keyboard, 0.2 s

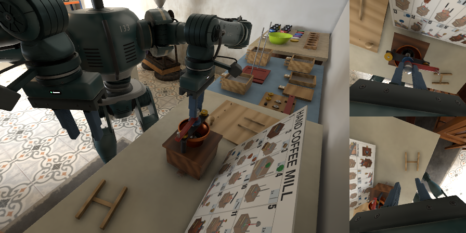R -181 239 256, -1 100 0, -100 -1 9, 40. L 55 296 406, 0 100 0, -53 0 -85, 23. Base. Camera 512, -1 62 79, 100 2 0

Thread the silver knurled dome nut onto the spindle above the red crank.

L> e25 x23
